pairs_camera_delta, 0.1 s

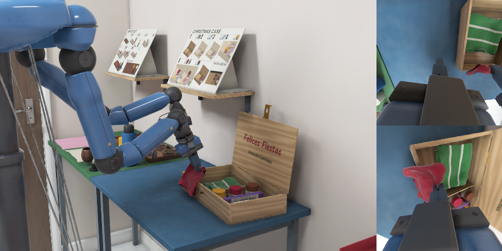R 38 167 1777, 37 86 35, 83 -47 29, 3. L -9 79 1952, 25 93 27, 25 20 -95, 0. Base. Camera 662, -1 -98 -21

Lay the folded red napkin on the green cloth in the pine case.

R: position x=+41 y=+5 z=+19 rotation rx=+1.0 ry=+0.3 rz=-1.5 grip=-3 | L: position x=+0 y=+0 z=+0 grip=+1 | base forward=+0 left=+0 turn_left=+0.0
